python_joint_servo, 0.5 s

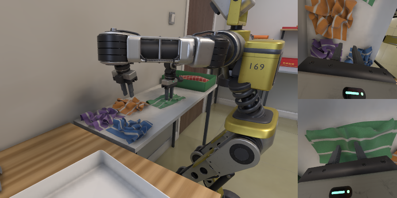R joints 82 36 -104 107 -102 74 -107, 397 -125 19, 0 0 -100, 0 100 0, 41. L joints 95 56 -102 106 -80 71 -40, 433 200 124, 1 -24 -97, -100 -3 0, 31. Torso joints 338. Base. Camera -150 805 413, 57 -75 -35, -79 -61 1
right.servo_j([1.428, 0.633, -1.815, 1.861, -1.779, 1.292, -1.867])
right.gripper.move(0.041)
left.servo_j([1.664, 0.971, -1.775, 1.855, -1.399, 1.247, -0.700])
left.gripper.move(0.031)
torso.move(0.338)
base.move(0.000, 0.000, 0.000)

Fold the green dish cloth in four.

right.servo_j([1.492, 0.561, -1.758, 1.868, -1.703, 1.377, -1.803])
right.gripper.move(0.039)
left.servo_j([1.664, 0.972, -1.775, 1.855, -1.399, 1.247, -0.701])
